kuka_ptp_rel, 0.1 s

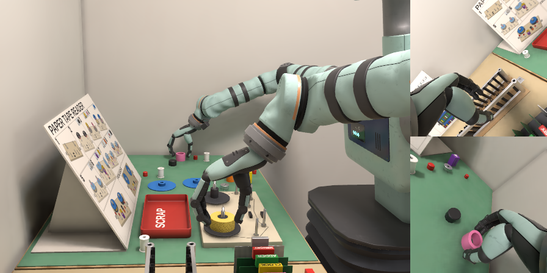R joints 22 91 -34 86 85 -38 38, 491 -572 24, 0 0 -100, 97 -25 0, 41, tips 12 12 105, 18 66 105, 3 66 106. L joints 108 93 -98 137 81 -71 98, 450 250 174, 0 0 -100, -100 0 0, 35, tips 12 -15 105, 18 -63 105, 4 -63 105. Torso joints 204. Base. Camera 530 802 438, -9 -97 -25, -100 8 3

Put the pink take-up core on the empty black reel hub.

R: PTP_REL {A1 0.01, A2 -0.16, A3 -0.04, A4 -0.13, A5 -0.10, A6 0.05, A7 -0.06}
R: GRIP(31.3)
L: GRIP(35.0)
